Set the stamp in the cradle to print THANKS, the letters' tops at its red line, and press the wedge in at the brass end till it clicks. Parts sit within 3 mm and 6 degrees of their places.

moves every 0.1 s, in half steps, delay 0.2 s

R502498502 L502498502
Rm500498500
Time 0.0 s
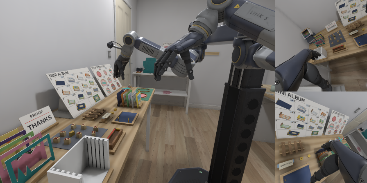C515 R472533455498600492450506586096t515488623i521606624m504606625r487607622l472604602e557513422 L530517359500600500599500510096t515512623i521394624m504394625r487393622l472396602e597502306

Ri498500500m500481499r500489501l500498501
Ri496500500m500456485r500458494l502476507
Ri495500500m502446462r502437467l506446496
Rm502461457r503452448l507440467
Ri498500500m502484471l505464455
Rl501491467
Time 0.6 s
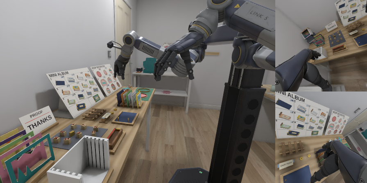C515 R472533455498600492450506586075t515488623i516605624m505551598r489548600l476560604e557513422 L530517359500600500599500510096t515512623i521394624m504394625r487393622l472396602e597502306

Rm500499494l500501486
Rm500500495r500500498l500501496
R502494504r500500496l500501497 L502492504
R502480504e498482500 L502478504e498482500
R502464502e498466500 L502464502e498468500
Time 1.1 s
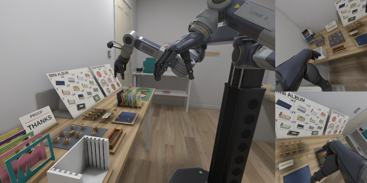C515 R472533455498600492450506586072t515488623i515606624m506543575r490540569l479539561e557513422 L530516359500600500599500510096t515512623i521394624m504394625r487393622l472396602e597502306

R502456502e498460502 L502458502e498462500
R502458502e498460502 L504458502e498460500
R502466502e500464502 L502466502e502466500
R502482502e502478500 L502480502e502480500
L502494504e502492500
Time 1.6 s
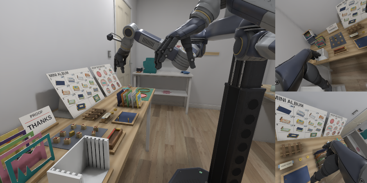C515 R472523455498600492450506586072t515488623i515606624m506543574r490540567l478539560e556504422 L530506359500600500599500510096t515512623i521394624m504394625r487393622l472396602e597493306

hold
hold
hold
hold
B503500505
B510501517
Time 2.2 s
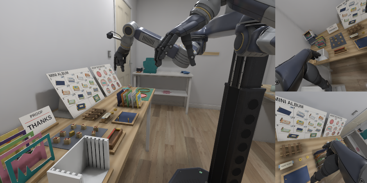C515 R471522455498600493450506586072t515488623i515606624m506543574r490540567l478539560e557501422 L530505359500600500599500510096t515512623i521394624m504394625r487393622l472396602e597490306

B519502532
B528503546
B534504557
B539505564
B541505568
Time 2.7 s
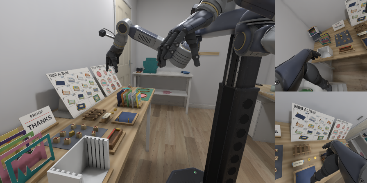C515 R461522436499600492440506580072t515488623i515606624m506543574r490540567l478539560e550501415 L530505347500600500598500521096t515512623i521394624m504394625r487393622l472396602e601490303

B541506569
B539506566
B535505559
B529503550
B522502537
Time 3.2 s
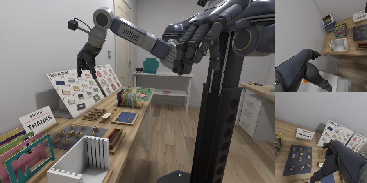C515 R444522387501600492422506562072t515488623i515606624m506543574r490540567l478539560e537501390 L533505319500600500589500546096t515512623i521394624m504394625r487393622l472396602e615490295

B514501523
hold
hold
hold
hold
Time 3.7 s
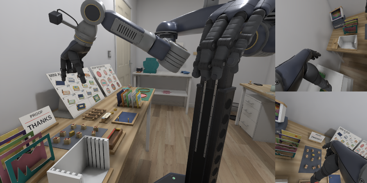C515 R441522368502600493416506554072t515488623i515606624m506543574r490540567l478539560e533501378 L537505310500600500584500554096t515512623i521394624m504394625r487393622l472396602e622490293

hold
hold
hold
hold
hold
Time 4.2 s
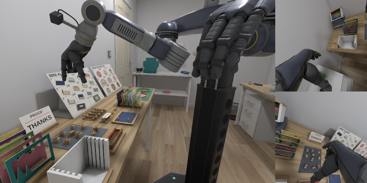C515 R441522369502600493416506554072t515488623i515606624m506543574r490540567l478539560e533501378 L537505310500600500584500554096t515512623i521394624m504394625r487393622l472396602e621490293

hold
hold
Re486522507
Re471538512
Re469542516
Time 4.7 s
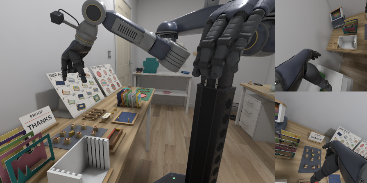C515 R442522369502600492416506554072t515488623i515606624m506543574r490540567l478539560e533501378 L537505310500600500584500554096t515512623i521394624m504394625r487393622l472396602e621490293

Re467536516
Re467534518
R500500504500496500500t500505501i500495501e471532518
R501506508502482498500t500512502i500489502e485526513
R501510510504466498500t500513501i500487501
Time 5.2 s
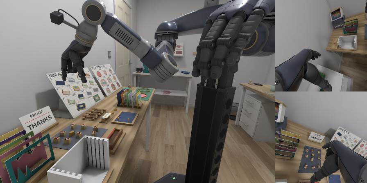C515 R442522369502600493416505554072t515488623i515606624m506543574r490540567l478539560e525512382 L537505310500600500584500554096t515512623i521394624m504394625r487393622l472396602e621490293

R501514512504454498500t500512500i500487500
R503520516506446498500t500510500i500489500
R503524518508442499500t500511500i500488500
R501524518508442501500t500512500i500488500
R501524520508442501500t500510500i500488500
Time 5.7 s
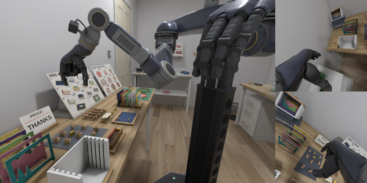C515 R442526372505600499402505517042t515507625i515585625m506543574r490540567l478539560e524520386 L537505310500600500584500554096t515512623i521394624m504394625r487393622l472396602e621490293

R503526520508442501500t500509500i500495500
R503526520508442501500t500508500i500495500e503522514
R505526520506442504500t500503499i500493499r500500499
R505526520506442504500i500499500
R503528520506444504500t500505499i500496499
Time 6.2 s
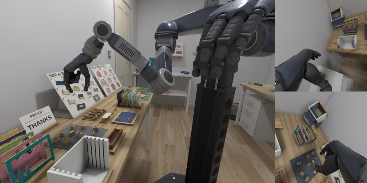C515 R442533377501600509408504462020t515522625i515571626m506543574r490540567l478539560e525528390 L537505310500600500584500554096t515512623i521394624m504394625r487393622l472396602e621490293

R503528520504444506500t501515497i501488497m500500498r500501498l501500498
R505528522504442508500t500499500i499500500m500500501r500501500l501500500
R505528522504442506500t499496501i499505501m500500501r500500501
R505528522504442506500t499493502
R505530522503442508500t500498501e481514521
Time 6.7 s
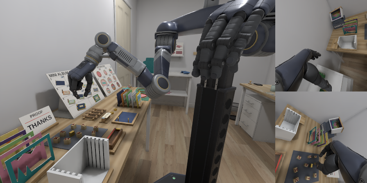C515 R443541382489599512441503419011t515528623i516565624m506543574r490541565l479539559e522535397 L537505310500600500584500554096t515512623i521394624m504394625r487393622l472396602e621490293

R504530524501442508500e481512521
R503530522501442508500e477512523
R504532524501442508500e476512526
R506532524498442506500e474512526
R504532524498442506500e472510526
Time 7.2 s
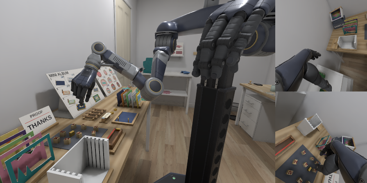C515 R443550387476597504493503400018t515524624i515569625m506543574r490540566l479539560e516539403 L537505310500600500584500554096t515512623i521394624m504394625r487393622l472396602e621490293

R502534524499442508500e472508526
R501532522497446508500e470514540
R501526520496452506500e467530574
R501524520496458504500e466534596
R501528520494458504500e466526596
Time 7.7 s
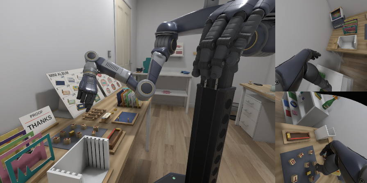C515 R443559391471595488546502411018t515524625i515569625m506543574r490540566l479539560e509543412 L537505310500600500584500554096t515512623i521394624m504394625r487393622l472396602e621490293

R501532520494450504500e464514594
R501534522494444504500e460502589
R502536524492442503500e459490581
R501536522492442503500e458480571
R499536522492444503500e456472561
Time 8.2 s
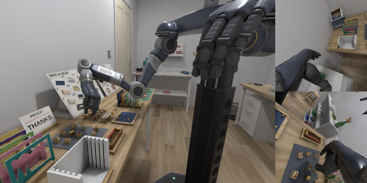C515 R444567396477593471582502442018t515524625i515569625m506543574r490540566l479539560e499549438 L537505310500600500584500554096t515512623i521394624m504394625r487393622l472396602e621490293

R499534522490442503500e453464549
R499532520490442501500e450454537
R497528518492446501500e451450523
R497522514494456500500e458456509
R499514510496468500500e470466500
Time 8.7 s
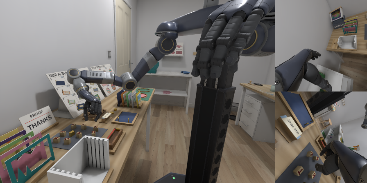C515 R444577401497590456600500494018t515524625i515569625m506543574r490540566l479539560e486540453 L537505310500600500584500554096t515512623i521394624m504394625r487393622l472396602e621490293

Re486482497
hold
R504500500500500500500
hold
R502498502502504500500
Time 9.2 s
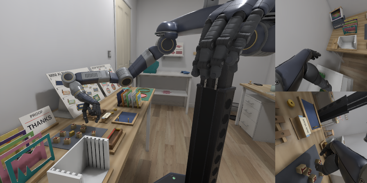C515 R444580403506588454599500513018t515524625i515569625m506543574r490540566l479539560e480533454 L537505310500600500584500554096t515512623i521394624m504394625r487393622l472396602e621490293

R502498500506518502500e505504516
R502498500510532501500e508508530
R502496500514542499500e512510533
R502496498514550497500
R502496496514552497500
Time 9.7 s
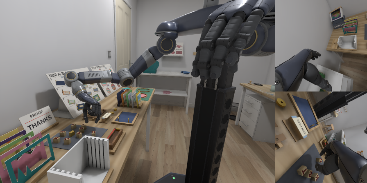C515 R443580402498591459600500496018t515524625i515569625m506543574r490540566l479539560e481535458 L537505310500600500584500554096t515512623i521394624m504394625r487393622l472396602e621490293

R500496494516552495500
R498496494516552493500
R498496496513552491500
R498496496513554489500
R498498496513554489500
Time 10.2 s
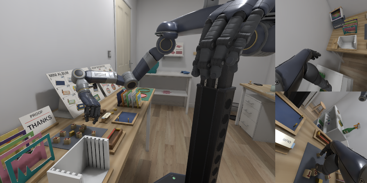C515 R442579401486596477586500448018t515524625i515569625m506543574r490540566l479539560e487540462 L537505310500600500584500554096t515512623i521394624m504394625r487393622l472396602e621490293

R498498496511552489500e514512505
R496496496509552487500
R496498498507552486500
R496498498505552486500
R494498498505552486500
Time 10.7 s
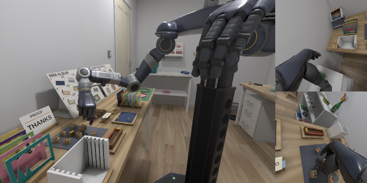C515 R441579401491599495549500413018t515524625i515569625m506543574r490540566l479539560e492544463 L537505310500600500584500554096t515512623i521394624m504394625r487393622l472396602e621490293

R494498498505552484500
R496498500503552482500
R496500500499552484500
R494500500497552484500
R494500500497552484500
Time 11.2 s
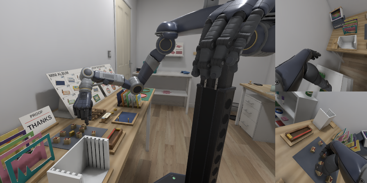C515 R440579400507600500500500400018t515524625i515569625m506543574r490540566l479539560e497548462 L537505310500600500584500554096t515512623i521394624m504394625r487393622l472396602e621490293

R494500502497552484500
R496500502493552484500
R496500502491552487500
R496500504491552487500
R498500504489552487500
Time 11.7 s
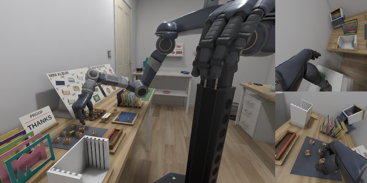C515 R439579400519598490456500410018t515524625i515569625m506543574r490540566l479539560e504553461 L537505310500600500584500554096t515512623i521394624m504394625r487393622l472396602e621490293

R498502504489552489500
R498502504487552491500
R500500502485552491500
R500502504486552493500
R500502504486548495500
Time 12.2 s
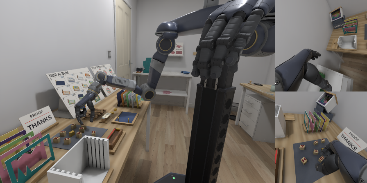C515 R438579400520593468415500447018t515524625i515569625m506543574r490540566l479539560e515558459 L537505310500600500584500554096t515512623i521394624m504394625r487393622l472396602e621490293

R500500504488540497500
R502500502492528497500
R502500502496514498500
R500500502
hold
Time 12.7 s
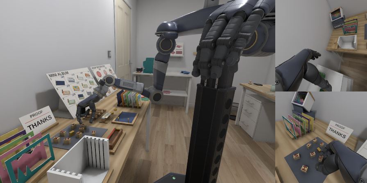C515 R437579400509588452402500482018t515524625i515569625m506543574r490540566l479539560e527561456 L537505310500600500584500554096t515512623i521394624m504394625r487393622l472396602e621490293

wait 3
R502498502
hold
hold
R496498504
R490496505
hold
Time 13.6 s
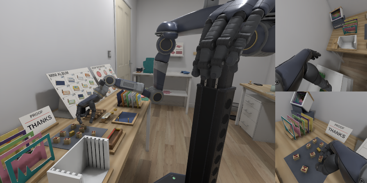C515 R437579400509587452402500482018t515524625i515569625m506543574r490540566l479539560e528561456 L537505310500600500584500554096t515512623i521394624m504394625r487393622l472396602e621490293

hold
hold
R484516499
R470534496498500500500
R478536497
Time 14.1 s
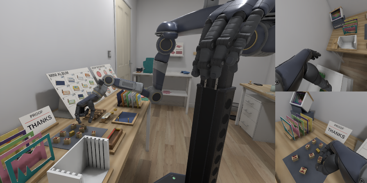C515 R436579400509587452402500482018t515524625i515569625m506543574r490540566l479539560e526561456 L537505310500600500584500554096t515512623i521394624m504394625r487393622l472396602e621490293

R494530500
R502518502
R504510502
R502504502
hold
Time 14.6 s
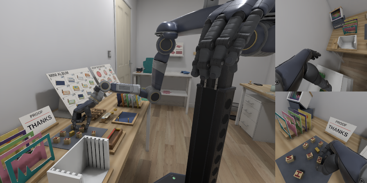C515 R431587399509587452402500482018t515524625i515569625m506543574r490540566l479539560e524560456 L537505310500600500584500554096t515512623i521394624m504394625r487393622l472396602e621490293

hold
Rt500506500i500496500
hold
Rt500506500i500496500
Rt500505500i500496500
Rt500504500i500496500
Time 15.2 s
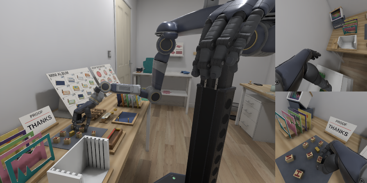C515 R431588399509587452402500482012t515528625i515567625m506543574r490540566l479539560e524560456 L537505310500600500584500554096t515512623i521394624m504394625r487393622l472396602e621490293

Rt500501500i500499500
Rt501507498i501493498m500500499r500500499l500500499
Rt501514495i502487496m500500497r500500497l500500497
Rt501517494i502484495
Rm500500497r500500497l501500497
R500492502i503483495m500500497r500500497
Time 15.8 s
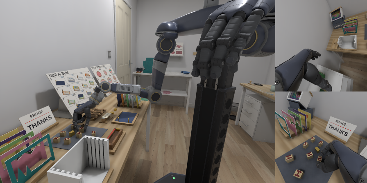C515 R432588399509587452402500482007t515532624i515564625m506543573r490540565l479539558e524560456 L537505310500600500584500554096t515512623i521394624m504394625r487393622l472396602e621490293

R500480502m500500497r500500497l500500498
R502466502500502500500i503483494m500500497r500500497l500500498
R506452500500506500500
R514454493500510500500t502516495m500500497r500501497l500501498
R523472487500514500500
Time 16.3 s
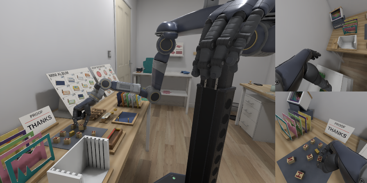C515 R432583399508587452401500483006t515532624i516564625m506544568r491540560l479539554e524560456 L537505310500600500584500554096t515512623i521394624m504394625r487393622l472396602e621490293

R539486476500516500500i502484495m500500497l500501498
R556486460500516500500m500501498r499501499
R569484452500516500500
R577486447500518500500
R579490443498518500500m500501499r500501499l500501499
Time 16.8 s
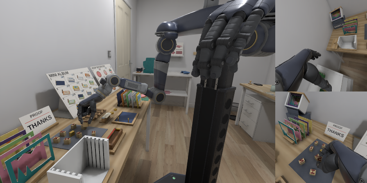C515 R442576392501587451400500498007t515532624i516564625m506544564r490541557l479541552e530561454 L537505310500600500584500554096t515512623i521394624m504394625r487393622l472396602e621490293

R579492443498516500500
R577496447500516500500
R573500449500516498500
R561500458500514498500
R546500469500512500500
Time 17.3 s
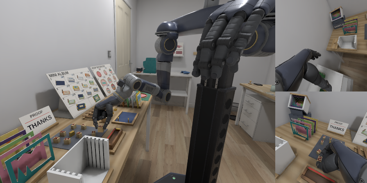C515 R464574377493587451401500514007t515532624i516564625m506545563r490542556l478542551e539562455 L537505310500600500584500554096t515512623i521394624m504394625r487393622l472396602e621490293

R529506480498508500500
R512518493
R504520502
hold
hold
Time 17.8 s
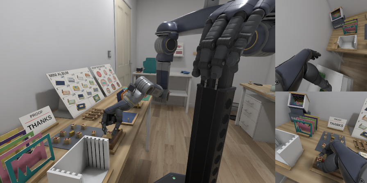C515 R472576370489587452402500522007t515532624i516564625m506545563r490542556l478542551e537562455 L537505310500600500584500554096t515512623i521394624m504394625r487393622l472396602e621490293

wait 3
R498498502t503517495r500501500
hold
R498498504
hold
hold
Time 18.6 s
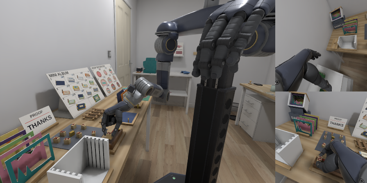C515 R472577370489587451402500522007t516532624i516564625m506545563r490543556l478542551e538562455 L537505310500600500584500554096t515512623i521394624m504394625r487393622l472396602e621490293

R500508502
R500516504502502500500
R500518504
R502516502
R502514502
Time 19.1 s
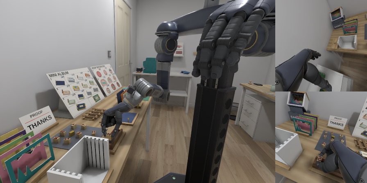C515 R472578371489587452403500522007t516532624i516564625m506545563r490543556l478542551e538562455 L537505310500600500584500554096t515512623i521394624m504394625r487393622l472396602e621490293

R500512500
R498508496
R498502494
hold
hold
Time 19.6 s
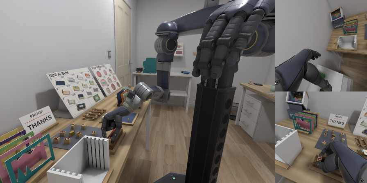C515 R472582370489587452403500523007t516532624i516564625m506545563r490543556l478542551e539562455 L537505310500600500584500554096t515512623i521394624m504394625r487393622l472396602e621490293

R502500502
hold
hold
hold
hold
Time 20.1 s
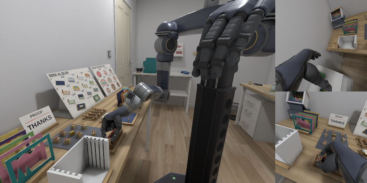C515 R472582369489587452403500523007t516532624i516564625m506545563r490543556l478542551e538562455 L537505310500600500584500554096t515512623i521394624m504394625r487393622l472396602e621490293

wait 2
Rt501508498i501491498
Rt500499500i500499500
Rt500499500i500501500
Rt500498500i500502500
Rt500497500i500504500
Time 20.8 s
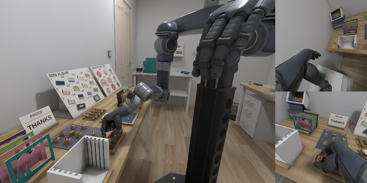C515 R472582369489587452403500523009t516531625i516565626m506545563r490543556l478542551e538562455 L537505310500600500584500554096t515512623i521394624m504394625r487393622l472396602e621490293

R502500502t500493500i500505500m500499503r500499502l500499501
Rt500494500i500503500m500499506r500498504l501497503
Rm500500506r500499503l501498505
Rm500500506r500499506l500499503
Rm500499505l500500502
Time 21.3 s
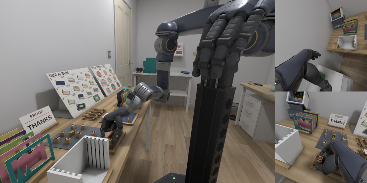C515 R472583369489587452403500523018t515524625i516570626m506544567r490541559l479540553e538562455 L537505310500600500584500554096t515512623i521394624m504394625r487393622l472396602e621490293

R500492502m500499504r500499505l500500502
R500478502r500500502
R498466502504498500500i499500500r500500502l500500502
R494460500512498497500m500500501
R484468501522496495500l500500502e422492475
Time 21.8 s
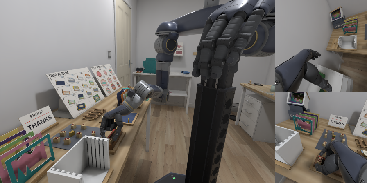C515 R472580369489587453403500522018t515523624i516570626m506543573r490540565l478539557e537562455 L537505310500600500584500554096t515512623i521394624m504394625r487393622l472396602e621490293

R470480502530494492500
R448488507534494492500l501500501
R426488509534494494500
R409490514534496494500
R399494514532494494500
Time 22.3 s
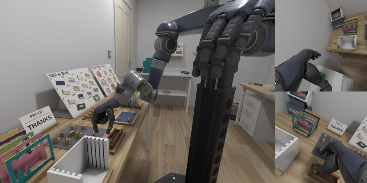C515 R463574370495597476402500518018t515523625i515570626m507543574r490540566l479539559e518559447 L537505310500600500584500554096t515512623i521394624m504394625r487393622l472396602e621490293

R393502515532494494500
R393510517534494494500
R399514514534494496500
R405520512534494498500
R418520509530494498500
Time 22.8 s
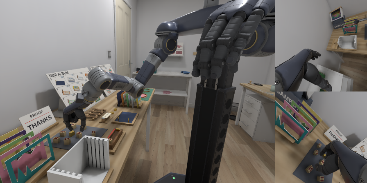C515 R437574374501600505401501513018t515523625i515570626m507543574r490540566l479539559e496546436 L537505310500600500584500554096t515512623i521394624m504394625r487393622l472396602e621490293

R438518508524496498500
R462512506516498501500
R484504505
R498500502
hold
